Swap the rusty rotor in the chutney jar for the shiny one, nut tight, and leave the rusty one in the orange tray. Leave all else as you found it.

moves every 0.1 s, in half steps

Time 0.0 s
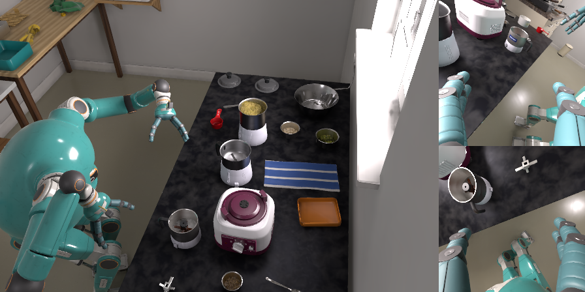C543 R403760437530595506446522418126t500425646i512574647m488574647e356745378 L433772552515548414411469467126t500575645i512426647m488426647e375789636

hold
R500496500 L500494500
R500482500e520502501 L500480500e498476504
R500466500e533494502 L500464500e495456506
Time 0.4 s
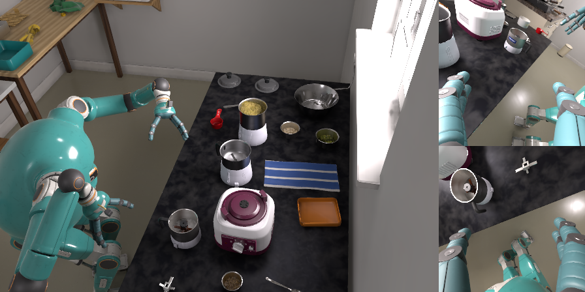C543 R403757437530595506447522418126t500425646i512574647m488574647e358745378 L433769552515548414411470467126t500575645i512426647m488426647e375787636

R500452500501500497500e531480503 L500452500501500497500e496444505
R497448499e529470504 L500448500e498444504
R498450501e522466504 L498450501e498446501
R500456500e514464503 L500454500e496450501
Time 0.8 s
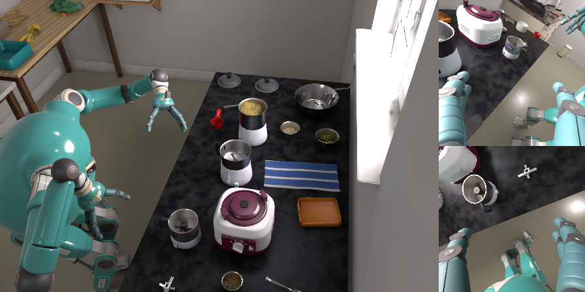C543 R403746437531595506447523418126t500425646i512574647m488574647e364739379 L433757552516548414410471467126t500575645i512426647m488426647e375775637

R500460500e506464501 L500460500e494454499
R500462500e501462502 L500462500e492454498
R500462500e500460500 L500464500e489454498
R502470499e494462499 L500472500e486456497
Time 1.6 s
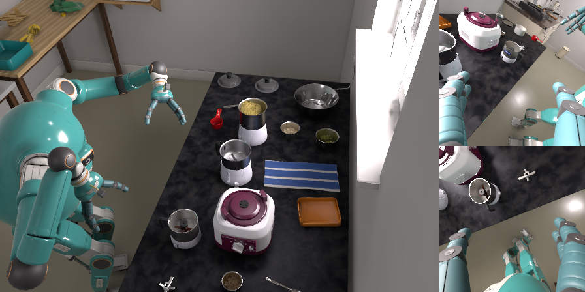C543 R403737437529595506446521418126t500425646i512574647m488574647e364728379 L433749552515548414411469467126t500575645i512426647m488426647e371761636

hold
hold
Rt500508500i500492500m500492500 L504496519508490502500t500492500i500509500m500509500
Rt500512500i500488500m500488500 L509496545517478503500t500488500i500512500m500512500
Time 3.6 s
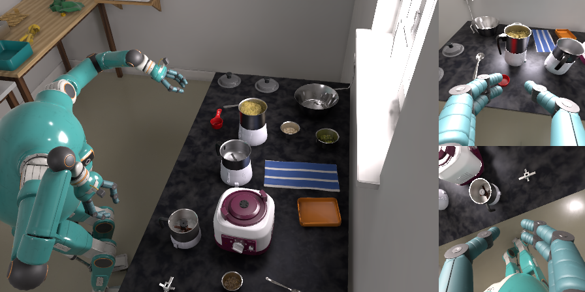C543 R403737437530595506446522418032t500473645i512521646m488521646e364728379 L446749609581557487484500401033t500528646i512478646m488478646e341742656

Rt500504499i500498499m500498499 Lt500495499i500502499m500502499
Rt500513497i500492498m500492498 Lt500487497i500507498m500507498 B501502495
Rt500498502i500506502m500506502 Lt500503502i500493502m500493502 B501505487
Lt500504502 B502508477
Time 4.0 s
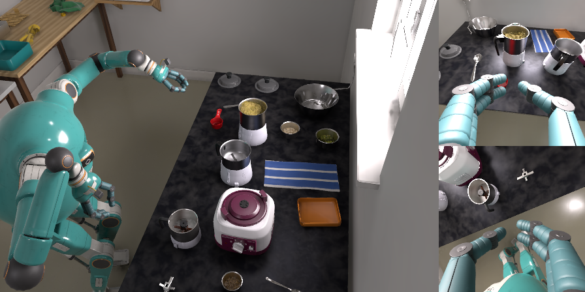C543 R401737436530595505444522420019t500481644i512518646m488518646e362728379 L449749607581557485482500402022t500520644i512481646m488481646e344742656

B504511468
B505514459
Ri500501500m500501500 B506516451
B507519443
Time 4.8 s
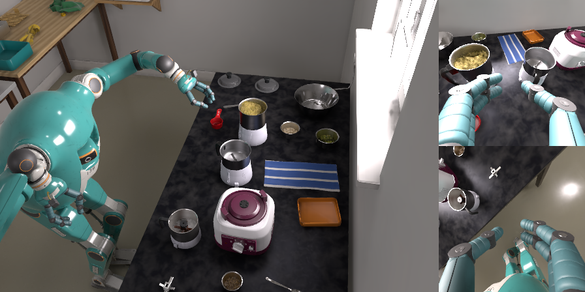C543 R374737430530595495420522443027t500478645i512522647m488522647e321728389 L477749575571557459449500414030t500524646i512477647m488477647e392742657

B510527420
B510527419
B510527419
B510527420
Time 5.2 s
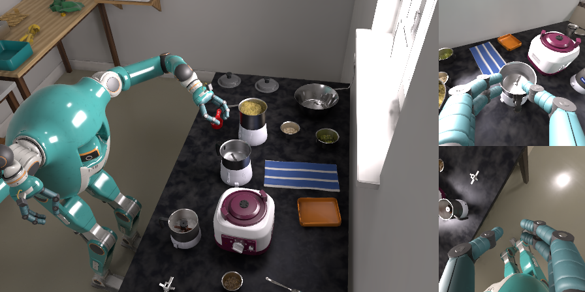C543 R355737432528595488409522465027t500478645i512522647m488522647e293728405 L490749547559557443430500429030t500524646i512477647m488477647e427742648

B510526422
B510525426
B509524429
B508522435
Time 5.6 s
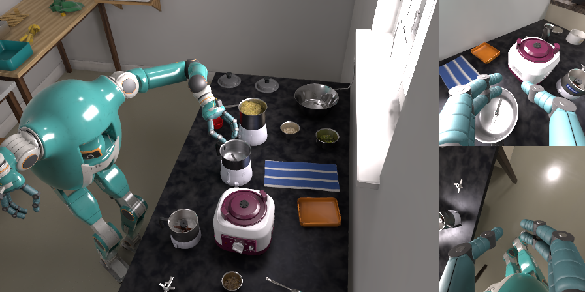C543 R338737438524595482403522486027t500478645i512522647m488522647e271728426 L495749520544557431416500446030t500524646i512477647m488477647e457742632

B507520441
B506517449
B505515456
B504512464
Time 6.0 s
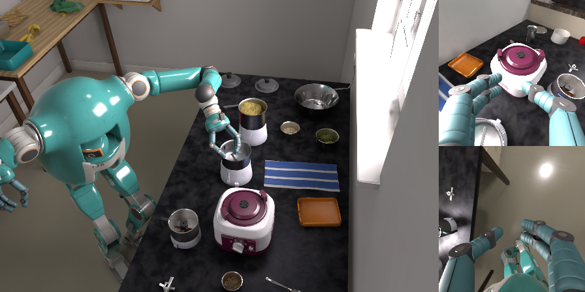C543 R328737443521595478402522500027t500478645i512522647m488522647e259728443 L495749502534557425409500459030t500524646i512477647m488477647e476742616

B503509473
B502506483
B501503492
hold
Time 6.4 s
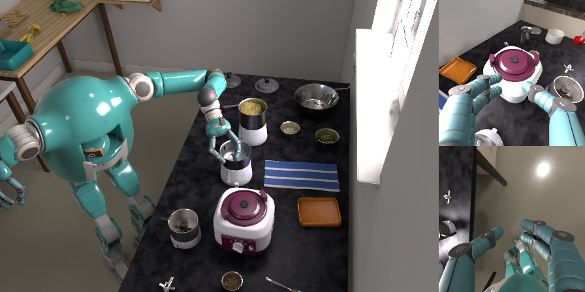C543 R325737445520595477402522505027t500478645i512522647m488522647e255728450 L495749496530557424407500464030t500524646i512477647m488477647e482742610

hold
R517506493501490494500e496500505 L493502493505504497500
R539514486502480489500e492498510 L487504487513508494500
R562524477502466484500e495504503 L478506479521514488500
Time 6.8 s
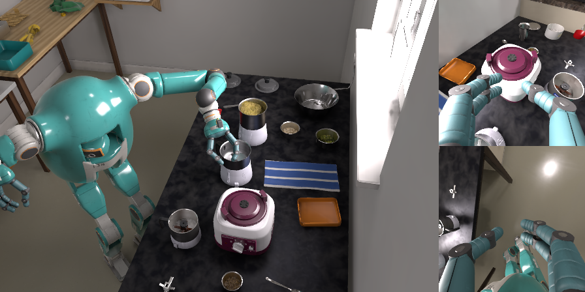C543 R331739443527594481404527495027t500478645i512522647m488522647e254728451 L493749494529561426406506468030t500524646i512477647m488477647e483741608

R579530470498456479500e502508496 L468508471530522484500
R589532471496452476500 L461508464535528484500
R595532476493450476500 L459508460536530482500
R598530484489450476500 L459512460536532482500
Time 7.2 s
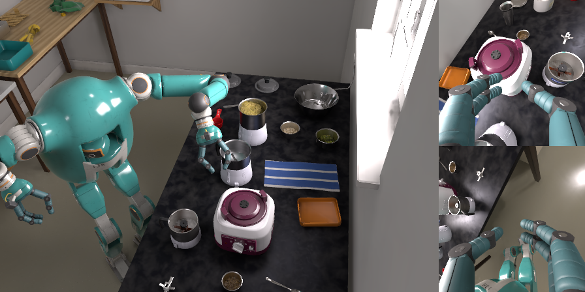C543 R351746438547588491417540461027t500478645i512522647m488522647e256728449 L484752487524575439403524492030t500524646i512477647m488477647e487737592

R599530489486452476500 L459512460536534485500
R600528497483452475500 L457512462535536488500
R600530505481452476500 L456510460535538488500
R600528512479452476500 L457512459535538491500
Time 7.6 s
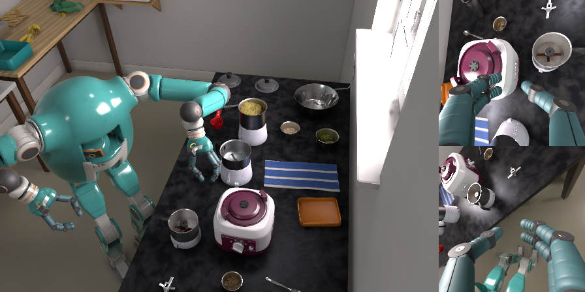C543 R373753437562579500443544430027t500478645i512522647m488522647e262720444 L475755478518588455409532526030t500524646i512477647m488477647e488735571

R600528519479452476500 L459512460533538492500
R596528527475454478500e585348498 L459512460533540495500
R592526529473456478500e608368499 L459512460531542496500
R593528541473456478500e616420486 L457514459529542500500e474470426
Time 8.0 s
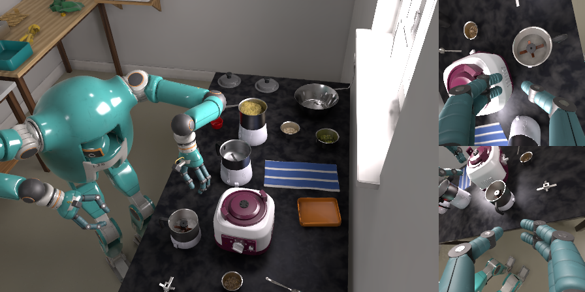C543 R394758443572569508478534409027t500478645i512522647m488522647e280691443 L465758470510596474423524559030t500524646i512477647m488477647e483731553

R591528545470456477500 L457518459530542501500e472458434
R586526555468454478500 L457516459528544503500e467458433
R579528560468456478500 L460524462527542504500e461480432
R567532559472462480500 L467530469521534505500e467488448
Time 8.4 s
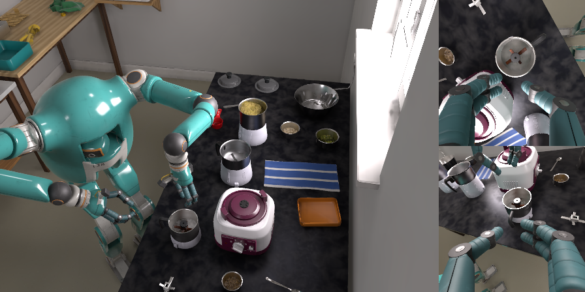C543 R412765455577561518513512402027t500478645i512522647m488522647e303687439 L456762462503600493445507583030t500524646i512477647m488477647e476723537

R551538550477468484500e586504495 L474536476516526506500e473492460
R535542537482476488500e561528487 L483536482511518505500
R517544518e530542480 L490530490504510502500
R505534504498498497500e510536483 L495518496500504500500
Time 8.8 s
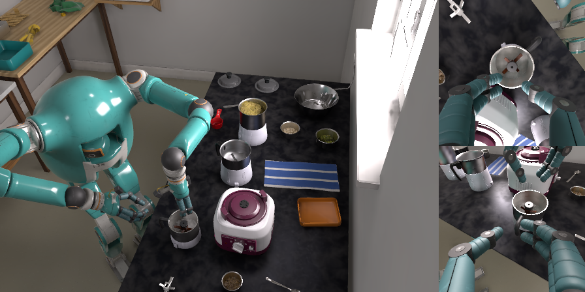C543 R419774461579558522526501404027t500478645i512522647m488522647e317691436 L453769459500600500455500590030t500524646i512477647m488477647e471724531

R501518502499498498500 L497510499
hold
L501500502500500500500
hold
L500500500
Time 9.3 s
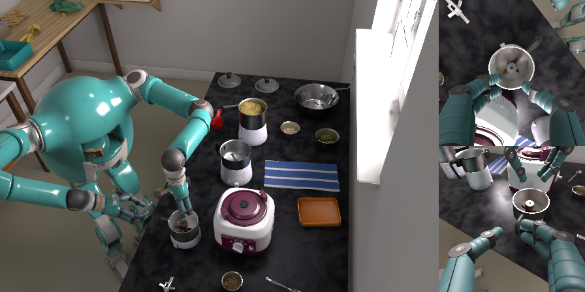C543 R419775462579557522527500404027t500478645i512522647m488522647e317694435 L453770459500600500456500590030t500524646i512477647m488477647e471724531

R497498495
R492492484497502499500
R485488474494504502500
R479482466494504502500
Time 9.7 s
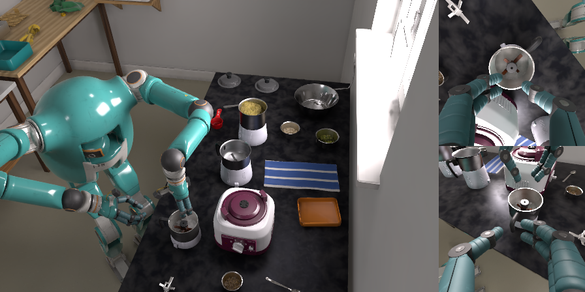C543 R416773457579558519526497403027t500478645i512522647m488522647e314692435 L453770459500600500456500590030t500524646i512477647m488477647e471724531

R472480456493504500500
R466476446491506501500
R461472442489508502500
R455470441491510501500
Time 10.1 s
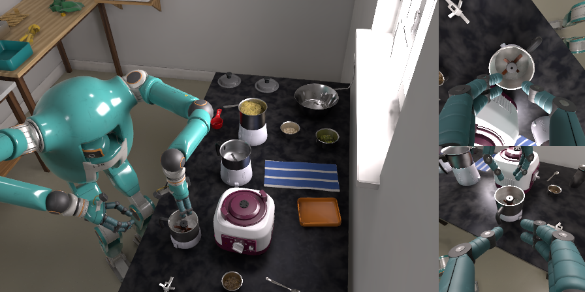C543 R408767445579560512521491403027t500478645i512522647m488522647e302690437 L453770459500600500456500590030t500524646i512477647m488477647e471724531

R450472440491512501500
R444474439492512503500e424506516
R442476443496512501500e415524514
R441484446497514499500e418534515
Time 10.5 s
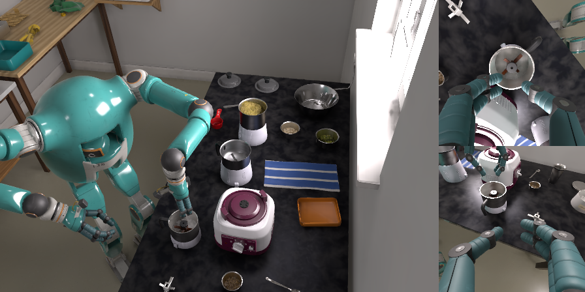C543 R396762432580561501511487401027t500478645i512522647m488522647e285692440 L453770459500600500456500590030t500524646i512477647m488477647e471724531

R445490455500514500500
R449496464502512499500
R457506476503510498500
R468514485506508498500e452578504
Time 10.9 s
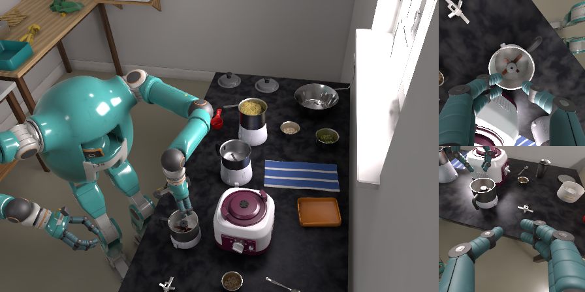C543 R385762425580560496503489401027t500478645i512522647m488522647e269705443 L453770459500600500456500590030t500524646i512477647m488477647e471724531

R482520495509506499500e467588498
R498524508508502497500e477596494
R512528518508498497500e495600489 Le500500500
R524528528511496498500e510602486
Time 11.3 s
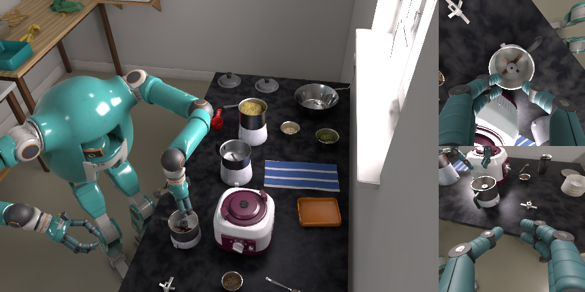C543 R386768428581559499502496400027t500478645i512522647m488522647e264726442 L453770459500600500456500590030t500524646i512477647m488477647e471724531

R536526536511494498500e525596483
R545522545508490497500e538590481
R552516552504488499500e551586480
R553514553504488499500e557574481
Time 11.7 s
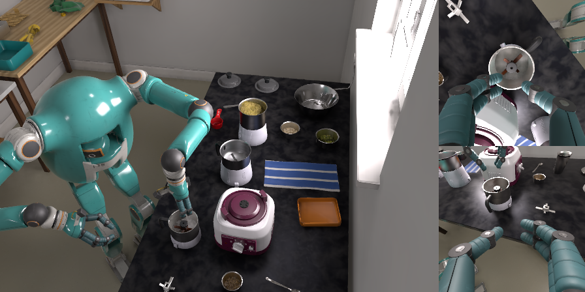C543 R396773438581558509509502400027t500478645i512522647m488522647e272746438 L453770459500600500456500590030t500524646i512477647m488477647e471724531

R556506554502486499500e563562482
R554504558502486499500e566554484
R551500557500486500500e565544485
R546498553499488498500e564536488
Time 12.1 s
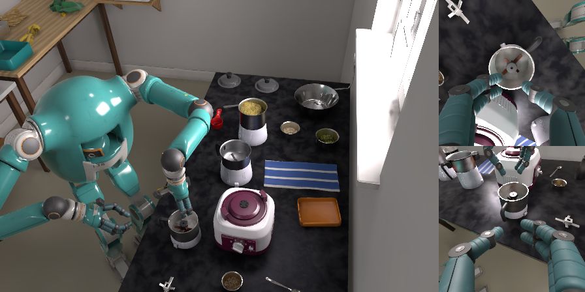C543 R407774451580557517520502402027t500478645i512522647m488522647e286758434 L453770459500600500456500590030t500524646i512477647m488477647e471724531

R539494546497488499500e555526489
R533494541497490499500
R525494534497492499500
R517498525497494499500
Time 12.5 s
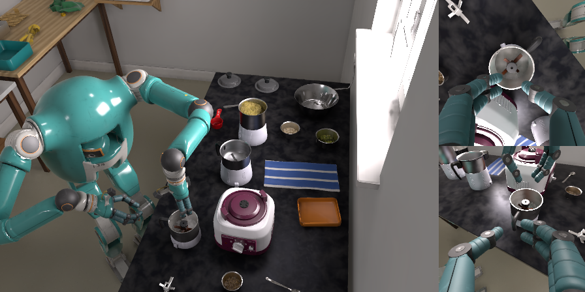C543 R414773459579557522526500404027t500478645i512522647m488522647e297762432 L453770459500600500456500590030t500524646i512477647m488477647e471724531

R510498515
hold
hold
R504520499502500496500 L500506500500508500500
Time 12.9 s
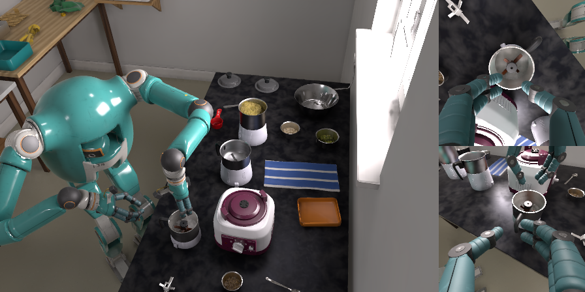C543 R415773460579557522527500404027t500478645i512522647m488522647e299763432 L453770459500600500456500590030t500524646i512477647m488477647e471724531

R512546499504498492500 L500516500500518500500
R518572498504498488500 L497528499500532500500
R524586496504500485500 L497534499500542500500
R528592498506500484500 L497540499500544500500
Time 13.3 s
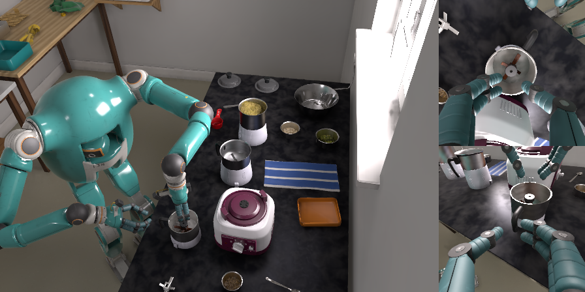C543 R419789460584549525528500404027t500478645i512522647m488522647e297773438 L452777459500600500480500598030t500524646i512477647m488477647e471727531

R533586502506500484500 L497544499500540500500
R543560507502500489500 L498542501500526500500
R551530511501500494500 L500538500500512500500
R547510512 L500532500
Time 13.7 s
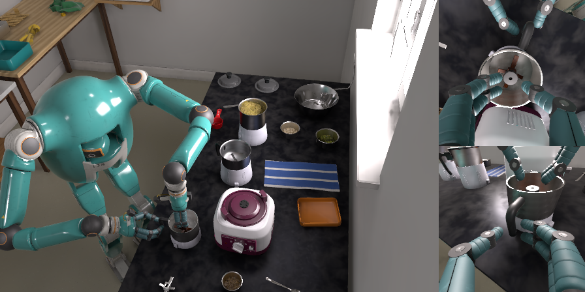C543 R429800462587542527529501404027t500478645i512522647m488522647e302782444 L452786459500600500497500600030t500524646i512477647m488477647e471731531

R534504511 L500526500
R518500505
R506500501 L498504501
hold
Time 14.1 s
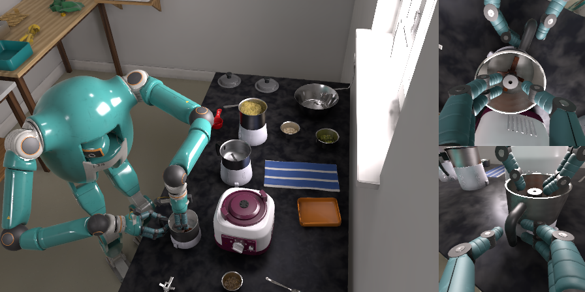C543 R433801463587542526529501404027t500478645i512522647m488522647e307784445 L452788459500600500497500600030t500524646i512477647m488477647e471733531

hold
R501500502t500504500i500496500m500496500 L500502500500486500500
R503500501i500495500m500495500 L499504498500472500500
R506500501t500504500i500495500m500495500 L499506498500466500500
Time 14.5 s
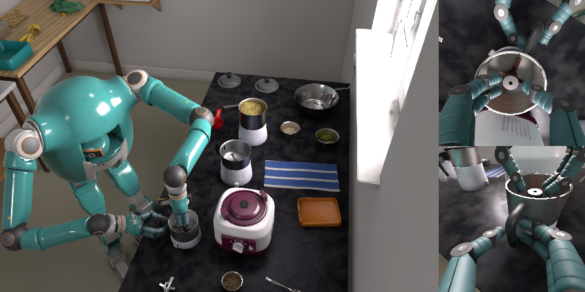C543 R433801463587542526529501404020t500481645i512518647m488518647e308784445 L452788459500600500484500599030t500524646i512477647m488477647e471733531

R507500503t500504500i500495500m500495500 L500508500500466500500
R507500503t500504500i500495500m500495500 L500510500500466500500
R508500502t500504500i500495500m500495500 L500510500500468500500
R508500502t500504500i500496500m500495500 L500508500500474500500
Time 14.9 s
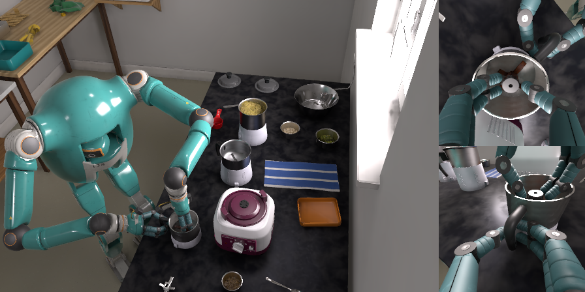C543 R435801464587542526529501404010t500486645i512512646m488513647e309785445 L452791459500600500460500592030t500524646i512477647m488477647e471735531

R507500503t500504500i500496500m500495500 L500508500500482500500
Rt500504500i500496500m500495500 L500504500500490500500
Rt500504500i500496500m500495500 L500502500
Rt500504500i500496500m500495500
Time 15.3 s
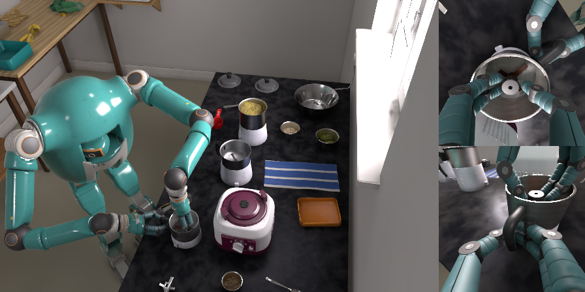C543 R435801464587542526529501404000t500490645i512507646m488507647e310785445 L452791459500600500454500589030t500524646i512477647m488477647e471735531

Rt500504500i500496500
Rt500505498i500497499m500496498 Lt500495500i500504500m500504500
Rt500517491i500487494m500486493 L501500502500498500500i500505500m500505500
Rt500527482i500479488m500478487 Lt500495500i500505500m500505500
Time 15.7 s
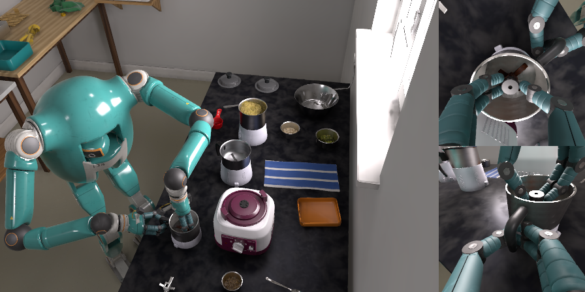C543 R435801464587542526529501404000t500496643i512502645m488502645e310785445 L452791459500600500453500589023t500520646i512480647m488480647e471735531

Rt500528480i500477486m500476486 L503500501t500495500i500505500m500505500
Rt500521487i500483491m500482490 L501500502500498500500t500493497i500505498m500505498
Rt500513492i500489494m500487493 Lt500480491i500515494m500515494
Rt500513493 L502502499500498500500t500469483i500524489m500523490
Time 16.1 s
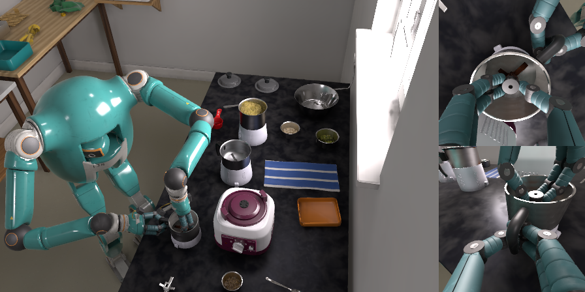C543 R435801464587542526529501404000t500499642i512500644m488500645e310785445 L452791459500600500453500588018t500518645i512482646m488483646e471735531

Rt500514492i500488494 L502500499500496500500t500471484
Rt500515491i500487493m500486492 L502498499500494500500t500470484i500524490
Rt500516490m500485492 L502498499500486500500
L500498500500476500500m500522490
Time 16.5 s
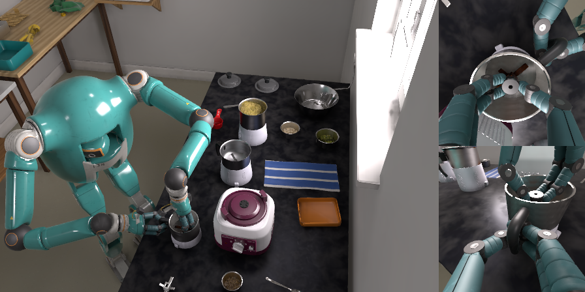C543 R435800464587542526529501404000t500499642i512501644m488501645e310785445 L452792459500600500445500584017t500517645i512483646m488483646e471735531

Rt500519487i500484491m500483490 L500500500500462500500i500523490
Rt500522485i500482489m500480488 L502498499500448500500
Rt500524482i500479487m500478486 L501498497499424498500
Rt500525481i500478486m500476485 L501498497501402497500
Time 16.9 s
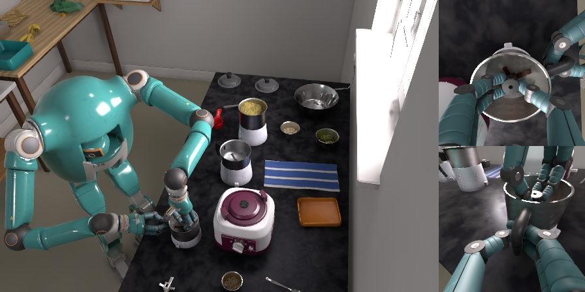C543 R435800464587542526529500404000t500501641i512499644m488500644e310785445 L452791459500600500414500551017t500517645i512483646m488484646e471736532

L499500496500392500500
Ri500480487 L501500497500392500500
L501498497500394500500
Rt500519487i500485491m500481489 L503500498502392499500
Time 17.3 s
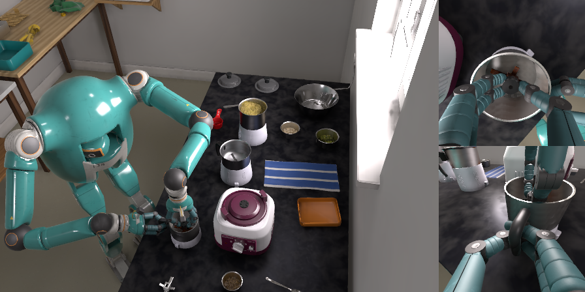C543 R435800464587542526529501404000t500502641i512497643m488499644e310785445 L452791458500600500403500474017t500517645i512483646m488484646e471737531

Rt500513491i500490495m500486493 L503500498502392499500e496514498
Rt500522483i500482489m500479487 L503500498499392498500
Rt500524482i500481488m500477486 L503500498499394498500
Rm500477485 L503500498502392499500
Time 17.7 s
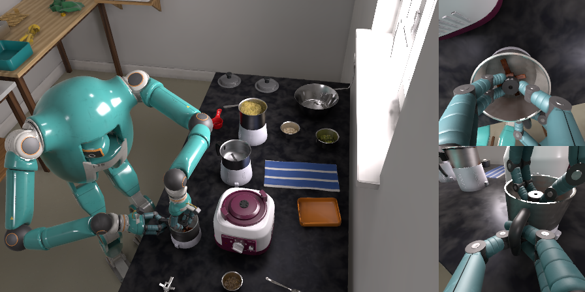C543 R435800464587542526529501404000t500502641i512497643m488498644e310785445 L452791458500600500451500413017t500517645i512483646m488483646e470740531

L504500499502392499500
L504500499500392500500
L504500499500392500500
Rm500478486 L506500501502392499500
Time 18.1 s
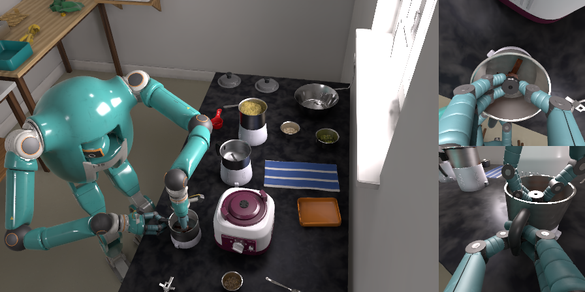C543 R435800464587542526529501404000t500502641i512497643m488498644e310785445 L452791458499600500528500404017t500517645i512483646m488483646e469741531

L506500501501392497500
L503500501501392497500t500472485i500522490m500522491e495518503
L503500501500392500500
L503500501500392500500
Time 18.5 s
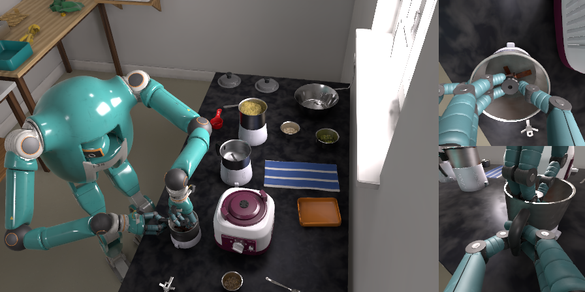C543 R435801464587542526529501404000t500502641i512497643m488498644e310785445 L452791458499600500589500454017t500517645i512482646m488483646e469745531

L504500502502392499500
L503500501502394499500e501498502
L501500502501394497500
L501500502499394498500i500524489m500523490
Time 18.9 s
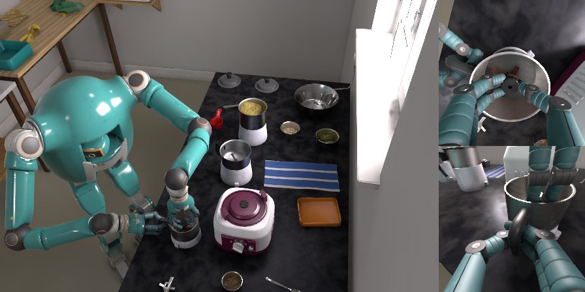C543 R435801464587542526529501404000t500503641i512497643m488498644e310785445 L453791459500600500595500531017t500517645i512482646m488483646e468745531

L501502502500394500500
L500502500502400499500
L500500500502436499500
hold
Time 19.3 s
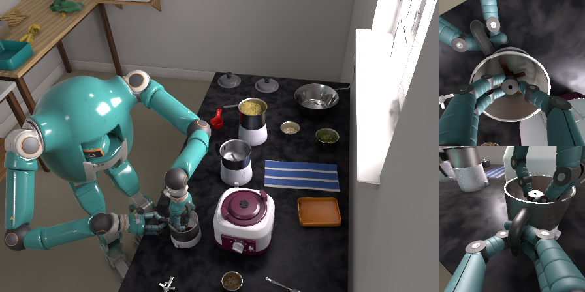C543 R435801464587542526529501404000t500503641i512497643m488498644e310785445 L452791459500600500563500578017t500517645i512483646m488483646e468748531

L502502499
hold
Lt500478490i500519493m500518493
Lt500492497i500507498m500506498
Lt500501500i500499500m500499500
L502502499500504500500t500502500i500498500m500498500
Lt500503500i500497500m500497500
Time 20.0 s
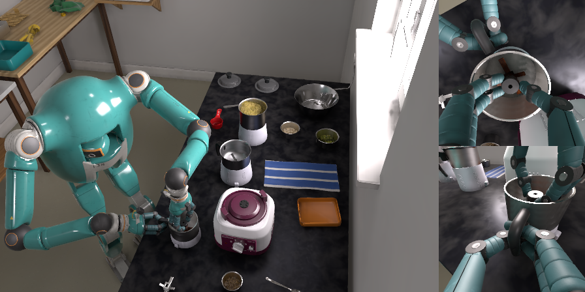C543 R435801464587542526529501404000t500503641i512497643m488498644e310785445 L452791459500600500564500577022t500519645i512480647m488481646e468748531

L502500499500508500500t500503500i500497500m500496500
L500498500500518500500t500503500i500497500
L498496501500552500500
L498498501500586500500
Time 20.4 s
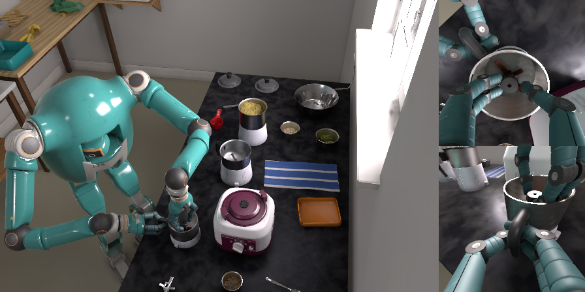C543 R435801464587542526529501404000t500503641i512497643m488497644e310785445 L453791459500600500583500556029t500523645i512477647m488478646e468747531

L498498501498604501500t500501500m500499500
L500498500498606501500
L499500498500606500500t500501500
Rm500480487 L501500497500606500500t500501500
